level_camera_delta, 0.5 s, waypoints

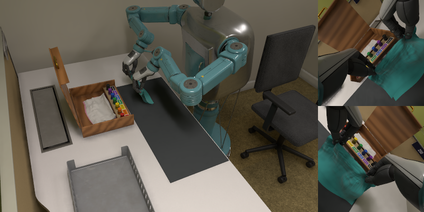R -113 855 1261, 0 100 2, -83 1 -56, 0, tips 15 40 125, 21 53 126, 3 50 126. L -52 856 1128, 1 100 -1, 96 -1 28, 0, tips 15 -45 125, 22 -54 127, 2 -50 125. Base. Camera 955, 3 65 76, 100 -5 0

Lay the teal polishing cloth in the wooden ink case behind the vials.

R496436491496500505500t504535482i498475488m502487493 L498435490498500506500t504465482i496527487m503510494 B500500500
